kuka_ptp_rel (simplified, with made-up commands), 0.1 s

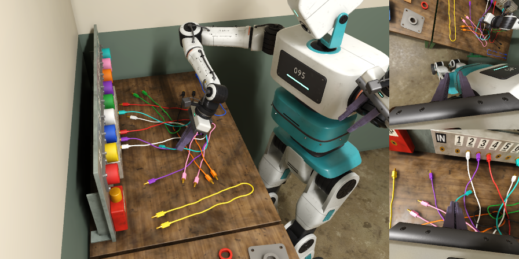R joints 90 41 -105 121 53 -85 107, 479 -188 58, 46 -18 -87, -35 -94 1, 1. L joints 135 86 -70 138 154 -101 77, 164 221 340, 3 -41 -91, 4 -91 41, 28. Torso joints 384. Base. Camera 896 660 953, -37 -66 -65, -87 49 0

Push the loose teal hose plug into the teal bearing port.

R: PTP_REL {A1 -0.94, A2 -0.27, A3 -0.45, A4 -0.23, A5 -1.12, A6 0.30, A7 0.56}
R: GRIP(0.0)
L: GRIP(28.7)
